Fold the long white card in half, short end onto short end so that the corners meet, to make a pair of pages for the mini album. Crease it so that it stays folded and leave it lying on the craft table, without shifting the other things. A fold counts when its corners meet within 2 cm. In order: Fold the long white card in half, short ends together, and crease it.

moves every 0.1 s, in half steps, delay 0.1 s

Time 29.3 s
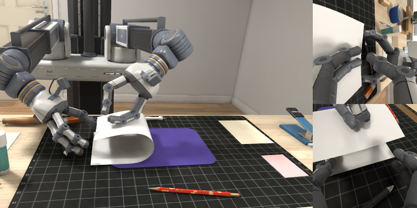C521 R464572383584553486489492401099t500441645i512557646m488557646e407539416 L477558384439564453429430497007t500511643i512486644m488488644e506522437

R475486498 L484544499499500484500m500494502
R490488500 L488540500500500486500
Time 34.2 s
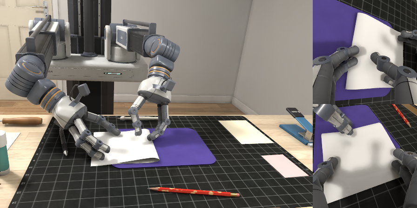C521 R477576386584553487489493401098t500442646i512557646m488557647e418542418 L499572394484577438410463477021t500519646i512482646m488479647e500527456

L488492551m500502500
Rt500500499 L492514540
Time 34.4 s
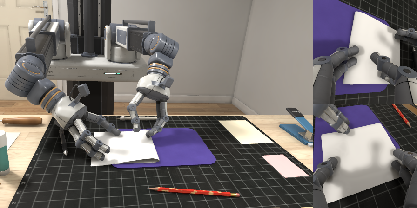C521 R477576386584553487489493401098t500442646i512557646m488557647e418542418 L497570396484577438410462477021t500519646i512482646m488479648e499526458

L498528514m500502499
Rm500500499 L500524500
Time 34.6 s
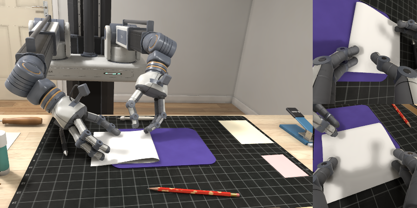C521 R477576386584553487489493401098t500442646i512557646m488557647e418542418 L496571401484577438411462477020t500519646i512482646m488481648e498527463

L498510500
L496490499
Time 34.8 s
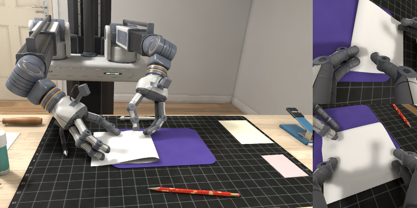C521 R477576386584553486489493401098t500442645i512557646m488557647e418542418 L497573401484576437411462477018t500519646i512482646m488485645e498528463

L496476490m500496502
L503478469m500496502
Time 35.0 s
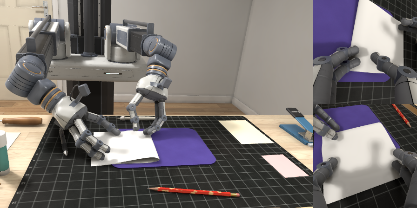C521 R477576386584553487489493401098t500442645i512557646m488557646e418542418 L497573401484577438410462477019t500519646i512482646m488484646e498528463

Rt500500501m500500501 L509488446
L514496423m500500499
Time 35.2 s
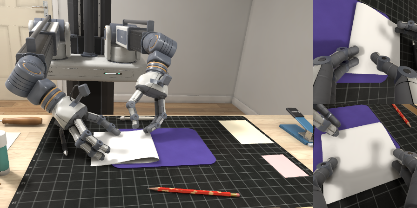C521 R477576386584553486488493401098t500442645i512557646m488557646e418542418 L497570399484577438411462477020t500519646i512482646m488482647e498526461

L516496410m500501499
L515498420
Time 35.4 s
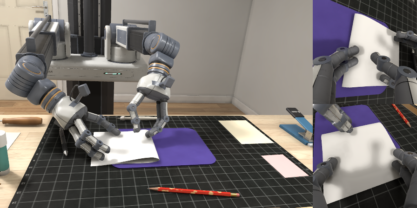C521 R477576386584553486488493401098t500442645i512557646m488557646e418542418 L498570391483577438411462477020t500519646i512482646m488481647e500525453

L511502442
L503518471
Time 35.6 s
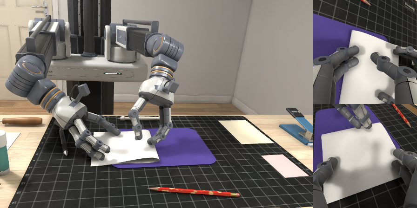C521 R477576386584553487488493401098t500442645i512557646m488557647e418542418 L500570382483577438411462476020t500519646i512482646m488482646e502525444

L501530492
L500522500
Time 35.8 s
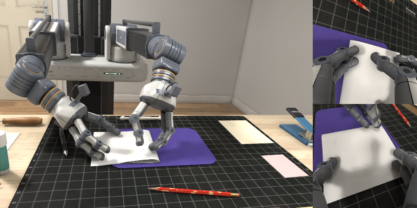C521 R477576386584553487488493401098t500442645i512557646m488557647e418542418 L501571378483577438411462477020t500519646i512482646m488482646e503526440

L498508500
Rm500499500 L496490499m500496503
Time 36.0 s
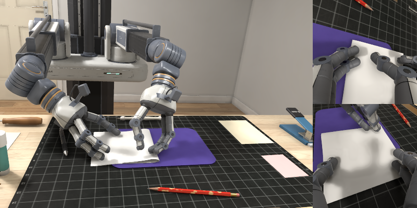C521 R477576386584553486488493401098t500442646i512557646m488557647e418542418 L501573378484577438411462477018t500519646i512482646m488485645e503528440

L496476490m500495503
Rt500499500 L503478467
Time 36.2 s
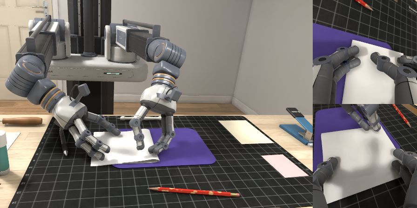C521 R477576386584553487488493401098t500442646i512557646m488557647e418542418 L501573378484577438410462477019t500519646i512482646m488484645e503527440

L508492452m500497501
L508516462m500499500
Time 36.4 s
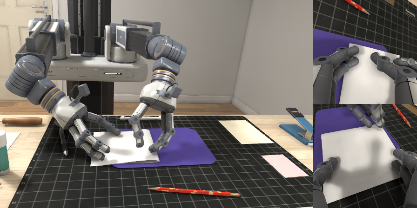C521 R477576386584553487488493401098t500442646i512557646m488557647e418542418 L501570375484577438411462477020t500519646i512482646m488481647e503525437

L504528487m500501499
L500522500
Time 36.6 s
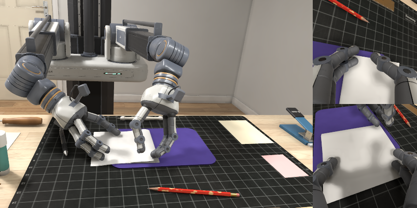C521 R477576386584553487489493401098t500442645i512557646m488557647e418542418 L502572371483577438411462477020t500519646i512482646m488481647e504526433

R500504500 L496510503
R500492500 L494492501m500497502
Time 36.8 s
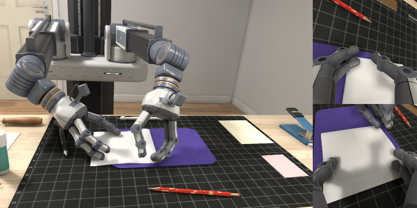C521 R477576386584553486488493401098t500442645i512557646m488557647e418542418 L503573370484576438410462477018t500519646i512482646m488485645e504528433

R500474500 L494474503m500496503
R490452500 L494456511m500496502
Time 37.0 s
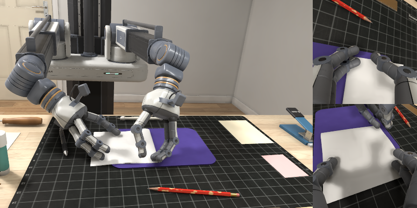C521 R477576386584553487489493401098t500441645i512557646m488557647e418542418 L502573370484577438410462477019t500519646i512482646m488484645e504528433

R480444499t500501500 L495448519m500498501
R484460499 L496464515m500500499
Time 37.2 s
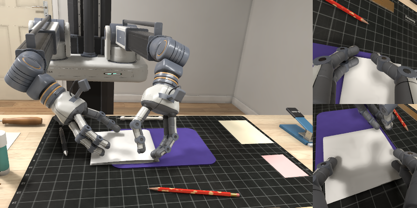C521 R475570385584553486489492401098t500441645i512557646m488557647e416536418 L502568372484577438411462477020t500519646i512482646m488481647e503522434

L499486508m500501499
R500496500
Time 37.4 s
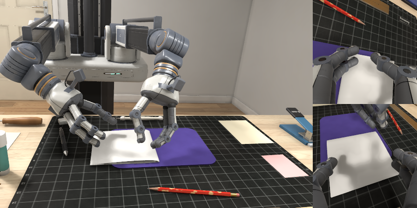C521 R474567385584553486489491401098t500442645i512557646m488557647e416534418 L501565373484577438411462477020t500519646i512482646m488481647e503521435

hold
R496492503t500495500i500505500m500505500 L503490506t500505500i500495500m500495500
